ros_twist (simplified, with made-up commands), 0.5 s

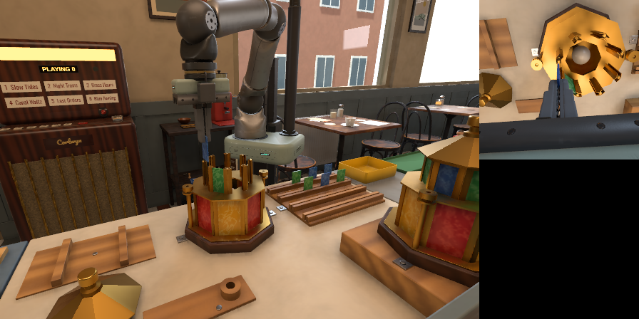R 619 164 237, 0 0 -100, -80 59 0, 2. Base. Camera 1059 485 362, -84 -45 -32, -46 89 -2

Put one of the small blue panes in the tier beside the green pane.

twist: {linear: {x: -0.001, y: 0.001, z: -0.017}, angular: {x: 0.00, y: 0.00, z: 0.00}}
gripper: {position: 0.000}
cmd_vel: {linear: {x: 0.000, y: 0.000}, angular: {z: 0.000}}
